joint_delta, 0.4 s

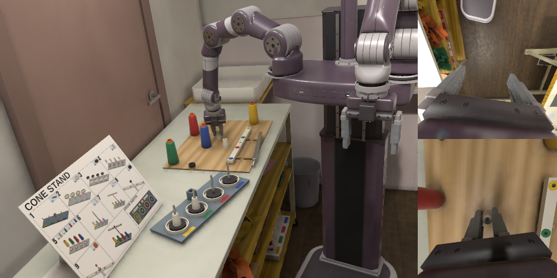R joints 101 65 31 74 -95 16 -34, -82 -596 39, -30 -14 -94, -44 90 1, 23. L joints -1 26 10 102 0 43 1, 457 180 347, 0 0 -100, 0 100 0, 94. Torso joints 890. Base. Camera 1331 353 795, -74 -53 -42, -52 84 -13

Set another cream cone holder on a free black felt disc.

R500428483580531499468495 L501500500500500500499500 B500500500
